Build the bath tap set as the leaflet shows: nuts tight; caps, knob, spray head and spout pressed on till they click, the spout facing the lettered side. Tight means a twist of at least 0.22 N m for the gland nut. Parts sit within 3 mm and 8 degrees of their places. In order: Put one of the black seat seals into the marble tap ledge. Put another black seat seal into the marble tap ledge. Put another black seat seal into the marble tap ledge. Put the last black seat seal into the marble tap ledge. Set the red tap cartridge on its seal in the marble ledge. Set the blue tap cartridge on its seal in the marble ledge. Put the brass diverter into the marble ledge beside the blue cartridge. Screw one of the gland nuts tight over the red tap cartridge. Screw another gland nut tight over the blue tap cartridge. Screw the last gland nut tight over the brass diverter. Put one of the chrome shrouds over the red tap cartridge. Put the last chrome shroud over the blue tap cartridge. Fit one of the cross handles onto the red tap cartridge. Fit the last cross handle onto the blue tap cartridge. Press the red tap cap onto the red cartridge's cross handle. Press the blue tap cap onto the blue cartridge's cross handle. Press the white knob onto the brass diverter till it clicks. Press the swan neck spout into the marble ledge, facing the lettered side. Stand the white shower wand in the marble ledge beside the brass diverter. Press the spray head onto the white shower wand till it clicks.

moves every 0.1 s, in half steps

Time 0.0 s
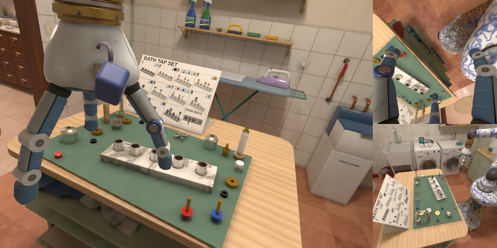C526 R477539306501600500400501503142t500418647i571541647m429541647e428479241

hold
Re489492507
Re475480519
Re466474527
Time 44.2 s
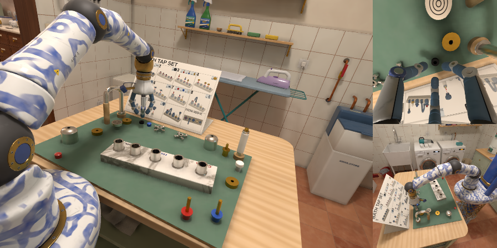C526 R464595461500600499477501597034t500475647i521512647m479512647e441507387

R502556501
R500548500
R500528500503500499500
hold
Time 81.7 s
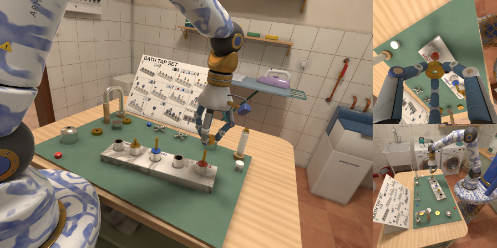C526 R524568376502600500401502486034t500475646i521513646m478512646e459470338

hold
R500500500499500502500
hold
hold
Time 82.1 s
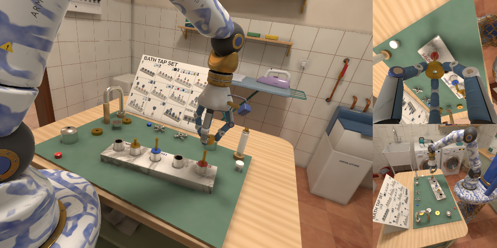C526 R524568376501600499401501486034t500475646i521513646m478512646e460471339

R500514500
R499530502
R499536502e506508519
R500532500
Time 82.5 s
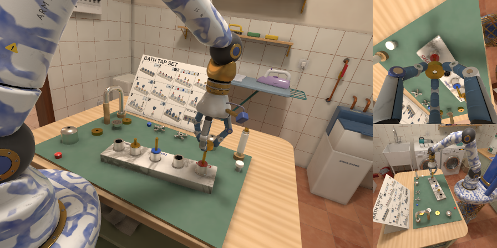C526 R524573376500600499401500486034t500475646i521513646m478512646e461472341

R498530499
R500530500
R500532500
R500532500m511494496
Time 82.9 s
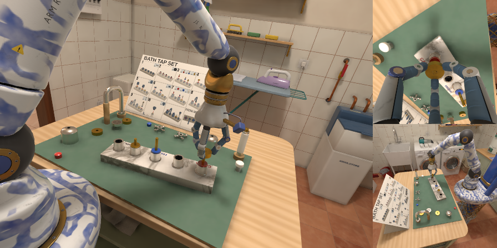C526 R523581376500600499401500486034t500475646i521513646m478512646e463473343

R499534497
R501534498
R500530500
R500524500
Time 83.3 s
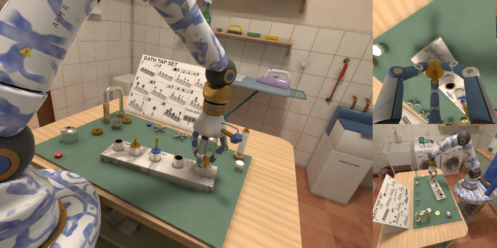C526 R523587376500600499401500486034t500475646i521513646m478513646e465475346

R500514500
hold
hold
R500502500498546499500t500515494i481490490m515492493
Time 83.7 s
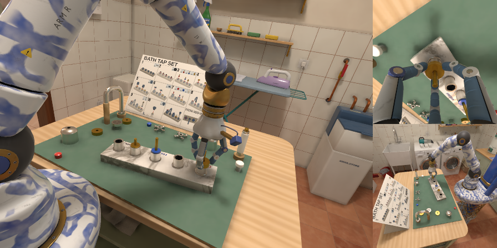C526 R524588376500600500401500489034t500475646i522512646m479512645e466476346

R500502500498590499500i480489490m517491493
R500502500498612499500t500516493i479490489
R500502500500614500500m516490493e482510530
R500504500500616500500
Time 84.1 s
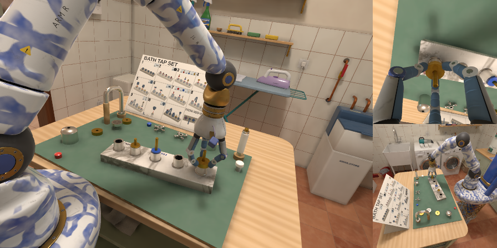C526 R524588376500600500422500562033t500476646i522512646m479513645e463477350

R500502500498616499500
R500502500498616499500
R502504501498614499500
R502504501498614499500i478490489m515490493e484516537
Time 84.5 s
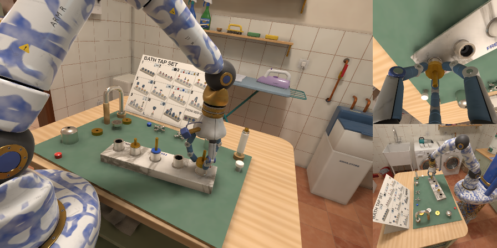C526 R524588376501600499492501600033t500476646i522512646m479513645e460479355

R502502501500614500500
R502502501500614500500
R503504499500614500500e483522539
R503504499500616500500
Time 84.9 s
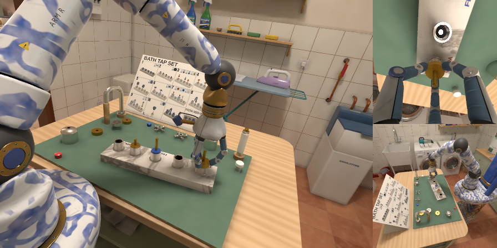C526 R524588376501600499559500581033t500476646i522512646m479513645e456482362

R503504499500614500500
R503504499500614500500
R503504499500616500500i477491489m515489494e483532539
R503504497500616500500
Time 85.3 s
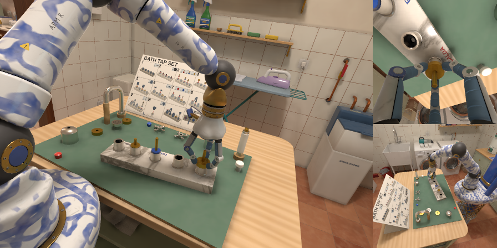C526 R524589376501600499600499502033t500475646i522512646m479512645e452487369

R503504497500614500500
R501504496500616500500e486534537
R501504496500616500500
R501504496500614500500i478492489m515491494
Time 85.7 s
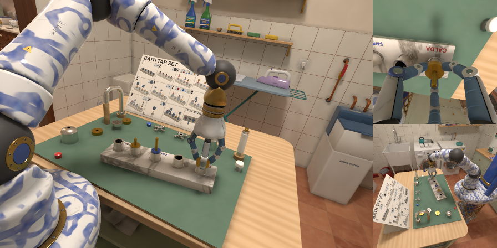C526 R524589376500600498577499436033t500475646i521512646m478511645e449493376

R501504496500614500500e488538532
R499504496501614498500
R499504496501616498500
R499504496501616498500e489540528
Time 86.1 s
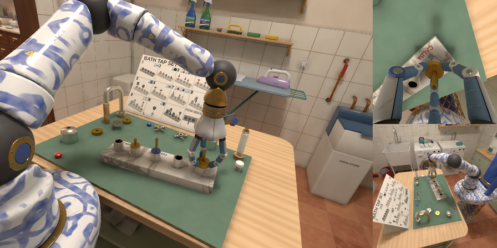C526 R524589376500600499495499400033t500475646i520512646m478511646e446500382

R499504497500608500500
R499504497500568500500
R499504497500528500500i480491490m516493494
hold
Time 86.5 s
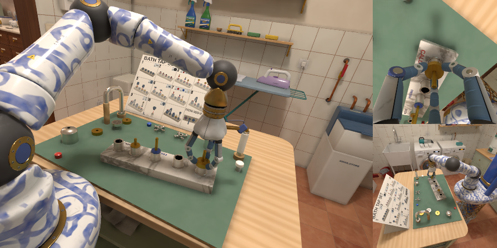C526 R524589376499600499456499410033t500475646i520512646m478511646e446505385

hold
Rt500513495i485493493m512494496
Rt500504499i495498498m504498499
Rt500499500i501500500m499500500
Rt500499500i501501500
Rt500499500i501501500m499501500
Rt500498500i501502500m498502501
Rt500497500i502502500m497502501
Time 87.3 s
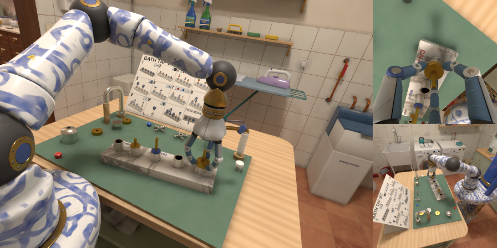C526 R524589375500600499456499410040t500471646i523514646m475513646e445505385

R500502500t500498499m497502500
Rm498501500
Ri503501500m499501500
R500500500500492500500t500499500m500501500
R500500500500454500500t500499501
